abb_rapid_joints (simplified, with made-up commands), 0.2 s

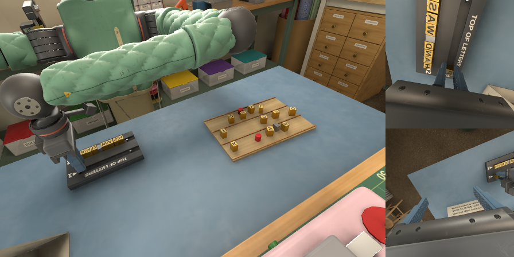R joints 114 67 -83 111 -70 112 -131, 632 -409 273, 0 0 -100, 0 100 0, 110. L joints 99 15 -92 99 99 -89 1, 690 -151 47, -1 0 -100, 99 12 0, 17. Torso joints 454. Camera 1119 37 442, -72 22 -66, 36 93 -8
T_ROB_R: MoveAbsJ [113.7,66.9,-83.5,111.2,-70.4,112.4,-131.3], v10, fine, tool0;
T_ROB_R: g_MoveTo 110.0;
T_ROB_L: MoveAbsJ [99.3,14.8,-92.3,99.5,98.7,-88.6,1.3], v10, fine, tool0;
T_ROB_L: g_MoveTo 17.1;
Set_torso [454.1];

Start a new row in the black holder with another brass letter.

T_ROB_L: MoveAbsJ [98.9,14.8,-92.5,99.6,98.1,-88.3,1.5], v40, fine, tool0;
T_ROB_L: g_MoveTo 10.2;
